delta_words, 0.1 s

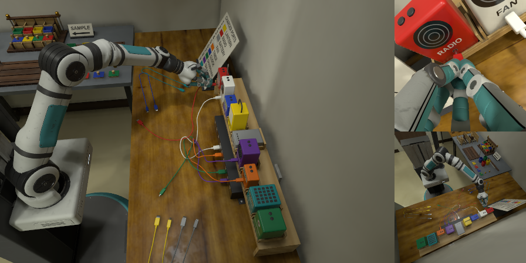R 56 781 912, 81 58 10, -58 81 -8, 5, tips 0 -9 149, 8 -2 151, 7 9 152, -6 10 152, -8 -2 151. Base. Camera 906, 1 78 63, 100 -1 0

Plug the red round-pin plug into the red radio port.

R right 1 down 1 away 1 close 5t500512494i485505493m488485491r511484491l515504493 B500500500
